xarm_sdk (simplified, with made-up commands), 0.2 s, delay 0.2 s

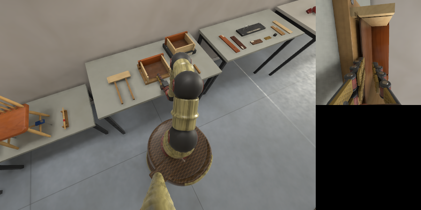R 600 -349 56, 95 -28 -16, 15 -5 99, 17. Base. Camera 25 147 994, 33 -28 -90, -64 -77 0
arm.set_servo_cartesian([599.5, -349.3, 56.3, 99.2, 0.0, 73.7])
arm.set_gripper_position(108)
base.move(0.0, 0.0, 0.0)

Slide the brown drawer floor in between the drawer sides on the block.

arm.set_servo_cartesian([605.9, -351.0, 56.5, 99.3, 0.0, 73.7])
arm.set_gripper_position(109)
base.move(0.0, 0.1, 0.0)
